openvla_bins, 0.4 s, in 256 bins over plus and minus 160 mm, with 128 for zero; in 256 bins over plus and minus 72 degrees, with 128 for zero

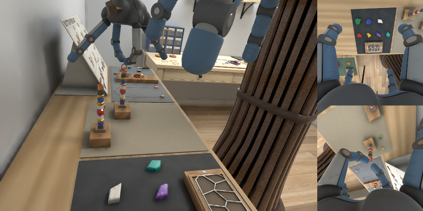R -102 -128 590, -12 90 42, -57 -40 71, 14, tips 0 -17 163, 146 0 157, 0 16 163, -146 0 158. L 86 -60 217, -24 89 39, -82 -40 42, 195, tips 0 110 179, 110 0 179, 0 -110 179, -110 0 179. Camera 319, 12 -90 -42

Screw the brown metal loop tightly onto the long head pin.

128 128 128 137 63 98 18 128 128 128 128 128 128 128 128 128 128 128 128 128 128 128 128 128 128 255 128 128 128 128 128 128 128 128 128 128 128 128
